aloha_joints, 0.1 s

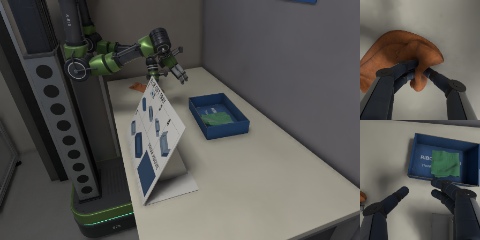R joints 15 -12 123 44 -99 66, 462 -224 201, 50 0 -87, 16 -98 9, 42, tips 0 -30 145, 12 29 147, -12 29 146. L joints -28 -6 94 25 -76 113, 379 42 26, 0 22 -98, -3 -98 -22, 7, tips 0 12 144, 12 -11 146, -12 -13 146. Torso joints 747. Base. Camera 156 -1223 625, 24 81 -53, 95 -30 -4
[-0.488, -0.108, 1.635, 0.437, -1.326, 1.968, 0.05, 0.000, 0.012, 0.144, 0.012, -0.011, 0.146, -0.012, -0.013, 0.146, 0.255, -0.214, 2.151, 0.766, -1.724, 1.156, 0.33, 0.000, -0.030, 0.145, 0.012, 0.029, 0.147, -0.012, 0.029, 0.146, 0.747, 0.000, 0.000, 0.000]

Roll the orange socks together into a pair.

[-0.419, -0.134, 1.658, 0.548, -1.321, 1.881, 0.00, 0.000, 0.002, 0.140, 0.012, -0.003, 0.143, -0.012, -0.004, 0.143, 0.255, -0.214, 2.151, 0.766, -1.724, 1.156, 0.34, 0.000, -0.031, 0.146, 0.012, 0.029, 0.147, -0.012, 0.030, 0.147, 0.747, 0.000, 0.000, 0.000]
